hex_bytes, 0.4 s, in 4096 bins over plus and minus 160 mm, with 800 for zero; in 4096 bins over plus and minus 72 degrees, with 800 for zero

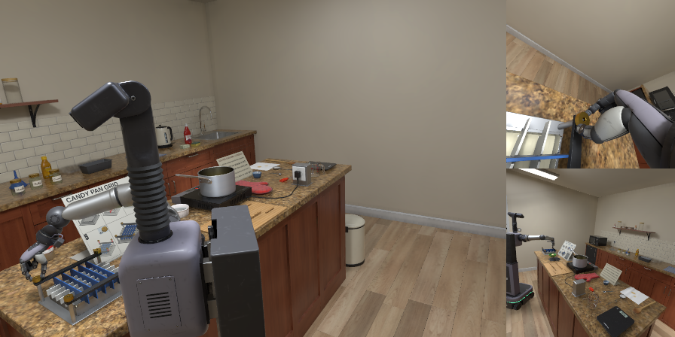R -734 562 980, 0 100 0, -91 0 -40, 9, tips 12 25 104, 14 54 106, 6 38 53, -9 35 48. Base. Camera 657, -2 26 97, 100 8 0

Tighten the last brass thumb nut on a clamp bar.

8027EE800809802B9FFFF800800800800800800800800800800800800800800800
